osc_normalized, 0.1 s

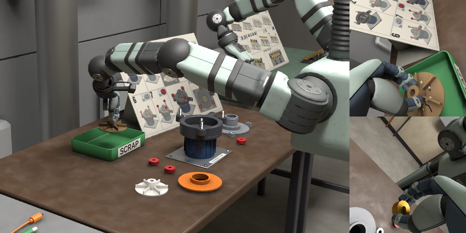R 427 -247 178, -1 -1 -100, -100 8 1, 19, tips 13 23 104, 20 54 105, 6 56 105, -9 36 46. L 660 125 92, -1 0 -100, -47 88 0, 16, tips 13 -24 104, 20 -52 106, 5 -53 105, -8 -36 47. Base. Camera -331 1405 643, 49 -81 -32, -85 -53 3

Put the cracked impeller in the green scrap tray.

[0.000, 0.000, 0.000, 0.000, 0.000, 0.000, 0.89, 0.000, 0.000, 0.000, 0.000, 0.000, 0.000, 0.000, 0.000, 0.000, 0.000, 0.000, 0.000, 0.012, 0.000, -0.008, 0.000, 0.000, 0.000, 0.97, 0.000, 0.000, 0.000, 0.000, 0.000, 0.000, 0.000, 0.000, 0.000, 0.000, 0.000, 0.000, 0.000, 0.000, 0.000]
